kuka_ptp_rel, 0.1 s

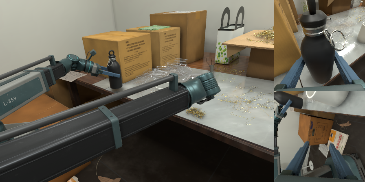R joints -30 189 189 55 -106 165, 574 351 75, -63 55 -55, 46 -31 -83, 56. L joints 72 31 64 60 -59 105, 412 702 105, 87 25 -43, 27 -96 -1, 70. Torso joints 478. Camera 515 -265 441, 0 90 -43, 100 -5 -9

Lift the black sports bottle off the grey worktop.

R: PTP_REL {A1 -0.07, A2 0.0, A3 0.0, A4 -0.40, A5 0.12, A6 -0.08}
L: PTP_REL {A1 -0.08, A2 0.3, A3 0.3, A4 -0.53, A5 -0.07, A6 0.25}
L: GRIP(57.0)
SET_torso({t1 10.0})
